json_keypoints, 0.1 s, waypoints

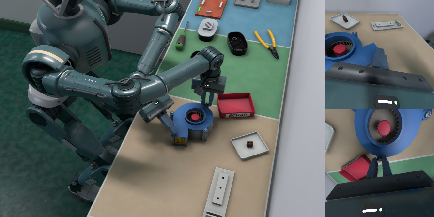R 547 -44 71, 0 0 -100, -100 -3 0, 14. L 470 -204 70, 77 -45 -46, -51 -86 0, 0. Base. Camera 688 -933 1062, -22 62 -76, 95 31 -2
{"right": {"points": [547.0, -43.9, 191.0, 563.8, -43.2, 71.0, 529.6, -44.1, 71.0]}, "left": {"points": [377.8, -150.6, 125.6, 464.8, -213.0, 70.4, 474.9, -195.7, 70.5]}, "base": [0.0, 0.0, 0.000]}

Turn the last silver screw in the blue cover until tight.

{"right": {"points": [546.2, -43.7, 190.4, 556.2, -29.9, 70.4, 535.8, -57.3, 70.4]}, "left": {"points": [377.6, -151.7, 122.2, 465.0, -212.9, 66.4, 475.0, -195.5, 66.5]}, "base": [-0.3, -0.1, 0.000]}
